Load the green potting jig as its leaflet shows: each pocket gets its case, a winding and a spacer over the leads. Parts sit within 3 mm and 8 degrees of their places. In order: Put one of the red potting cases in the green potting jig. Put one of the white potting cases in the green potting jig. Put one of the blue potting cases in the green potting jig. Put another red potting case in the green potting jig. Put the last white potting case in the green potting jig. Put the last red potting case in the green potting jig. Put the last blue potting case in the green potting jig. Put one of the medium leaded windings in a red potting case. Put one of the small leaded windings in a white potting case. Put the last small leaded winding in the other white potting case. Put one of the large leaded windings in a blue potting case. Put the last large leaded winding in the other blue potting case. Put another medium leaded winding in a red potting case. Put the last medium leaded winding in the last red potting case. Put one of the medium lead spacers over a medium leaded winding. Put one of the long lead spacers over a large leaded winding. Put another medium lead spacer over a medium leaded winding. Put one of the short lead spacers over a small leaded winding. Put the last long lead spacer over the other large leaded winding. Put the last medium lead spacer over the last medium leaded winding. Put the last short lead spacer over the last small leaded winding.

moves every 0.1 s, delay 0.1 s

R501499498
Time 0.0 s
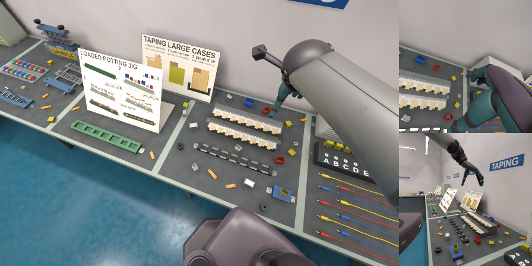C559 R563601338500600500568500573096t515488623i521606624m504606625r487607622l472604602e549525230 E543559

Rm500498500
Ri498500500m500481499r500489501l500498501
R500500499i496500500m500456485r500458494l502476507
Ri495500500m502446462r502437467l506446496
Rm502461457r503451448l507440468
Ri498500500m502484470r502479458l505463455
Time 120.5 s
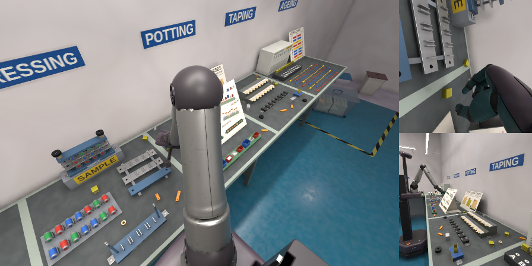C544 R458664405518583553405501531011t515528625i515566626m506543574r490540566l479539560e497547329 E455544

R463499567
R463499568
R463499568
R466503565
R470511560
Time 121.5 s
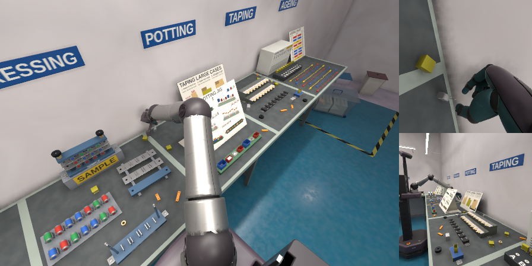C544 R431673450518583553405501531011t515528625i515566626m506543574r490540566l479539560e497584357 E455544

hold
hold
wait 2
R502499499
hold
hold
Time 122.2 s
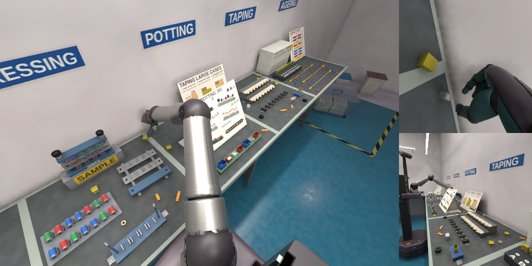C544 R432674451518583553405500531011t515528625i515566626m506543574r490540566l479539560e497584358 E455544

hold
R500506499
R500513499
R499520499500499500500
R499521499t500505500i500495500
R500519499
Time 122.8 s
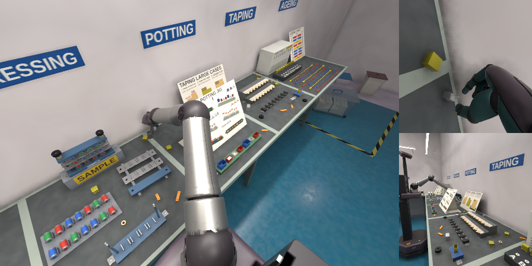C544 R432679451518583553405500531011t515528625i515565626m506543574r490540566l479539560e496587359 E455544

R500515499t500506500i500494500
R500509499t500505500i501494500
Rt500501499i500498499
R501501499t501505498i501495498m500500499r500500499l500500499
Rm500500497r500500497l500500497
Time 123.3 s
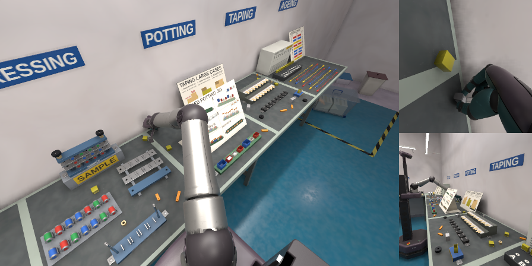C544 R431684451517583553405500531004t515533625i516560626m506544574r490540566l479539560e495590360 E455544

Rt501506499i501495499
Rm500500497r500500497l500500498
hold
R500497499m500500497r500501498l500501498
R500488499
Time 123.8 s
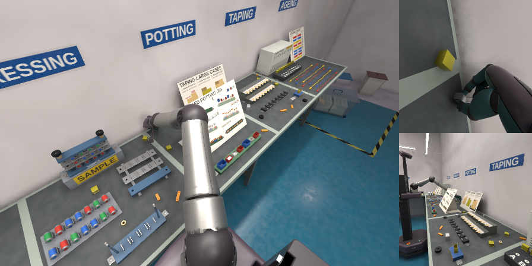C544 R432684451517583553405500531003t515534625i516560626m506544570r490540562l479540556e495590360 E455544

R501474498
R505456494
R511445487
R524451472499503500500
R537465457498506500500
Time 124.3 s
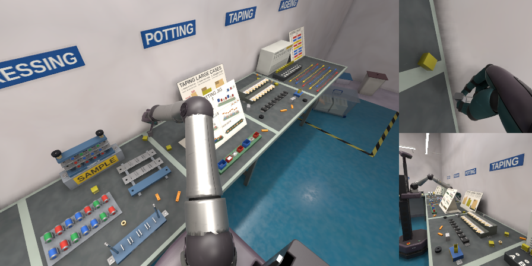C544 R435667446518583553405500531003t515534625i516560626m506544568r490541561l478541555e500575354 E455544

R547482446497507500500
R551492442497507501500
R553499441497507501500
R553500441498507501500
R552500441498508500500
